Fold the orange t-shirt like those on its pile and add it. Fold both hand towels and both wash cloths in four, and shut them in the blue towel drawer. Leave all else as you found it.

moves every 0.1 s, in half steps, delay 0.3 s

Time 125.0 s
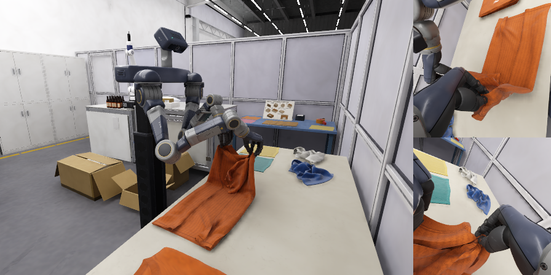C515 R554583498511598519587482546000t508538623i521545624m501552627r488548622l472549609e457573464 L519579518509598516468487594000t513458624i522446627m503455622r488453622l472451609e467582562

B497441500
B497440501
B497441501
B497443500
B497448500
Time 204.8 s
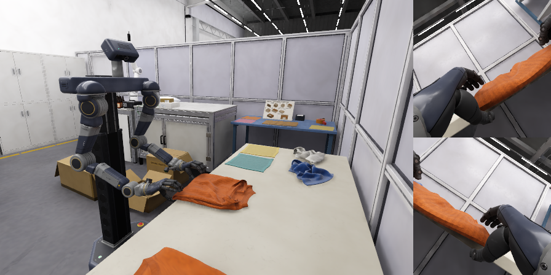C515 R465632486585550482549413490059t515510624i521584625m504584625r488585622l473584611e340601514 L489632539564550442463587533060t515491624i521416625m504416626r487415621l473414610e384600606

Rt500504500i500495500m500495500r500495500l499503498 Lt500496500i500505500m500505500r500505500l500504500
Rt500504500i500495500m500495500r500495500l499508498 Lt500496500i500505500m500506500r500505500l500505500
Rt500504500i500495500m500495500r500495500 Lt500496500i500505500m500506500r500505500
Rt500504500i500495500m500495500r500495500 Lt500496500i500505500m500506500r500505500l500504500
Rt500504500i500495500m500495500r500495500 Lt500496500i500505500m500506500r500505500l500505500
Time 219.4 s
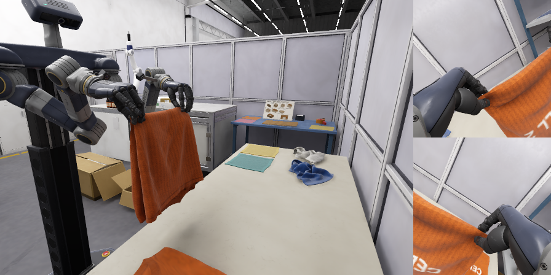C515 R451524391550587498583452471003t517535624i521552626m509552626r488548622l472588609e383546444 L476524442529587459429548551002t515466625i522448626m503449626r487452622l472451609e419559507

B502447499
B502452499
B502458499
B501465499
B501472499
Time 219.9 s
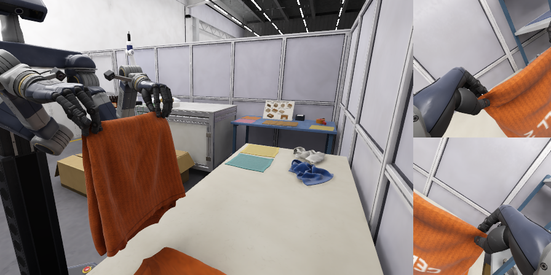C515 R437524361550587498583452471003t517535624i521552626m509552626r488548622l472588609e370546416 L462524413529587459429548552002t515466625i522448626m503449626r487452622l472451609e406559479

B501479500
B500486500
hold
hold
hold
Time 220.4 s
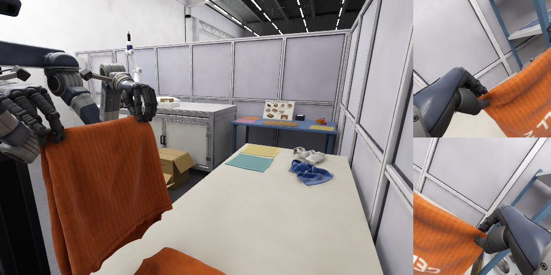C515 R430524346550587498583452470003t517535624i521552626m509552626r488548622l472588609e364546403 L455524397529587459429548552002t515466625i522448626m503449626r487452622l472451609e400559466

hold
hold
hold
hold
hold
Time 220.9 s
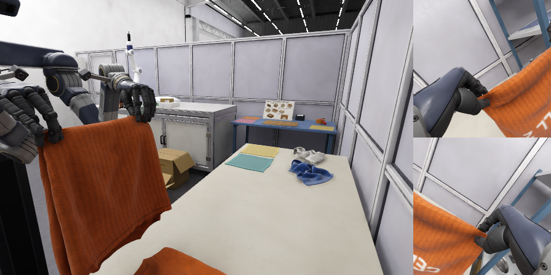C515 R430524346550587498583452471003t517535624i521552626m509552626r488548622l472588609e364546403 L455524398529587459429548552002t515466625i522448626m503449626r487452622l472451609e400559466

hold
hold
hold
hold
hold
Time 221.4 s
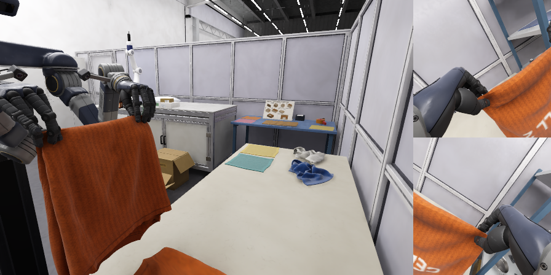C515 R430524346550587498583452470003t517535624i521552626m509552626r488548622l472588609e364546403 L455524398529587459429548552002t515466625i522448626m503449626r487452622l472451609e400559466

hold
hold
hold
hold
hold
R496502500 L496502500
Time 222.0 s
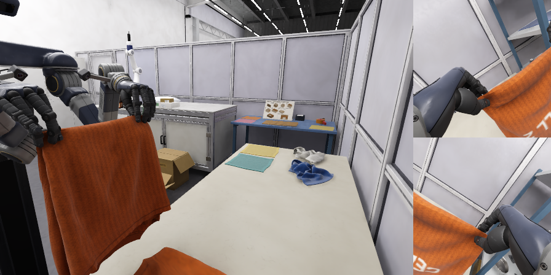C515 R430524346550587498583452470003t517535624i521552626m509552626r488548622l472588609e364546403 L455524398529587459429548552002t515466625i522448626m503449626r487452622l472451609e400559466

R487520505501500502500 L492520502501500502500
R479540507502502504500 L487540505502502504500
R479548507502502504500 L486548503502502504500
R482548505504500503500 L489548501502502504500
R487544502505500504500 L493544499502502504500
R491542500503502505500 L495542498503502505500
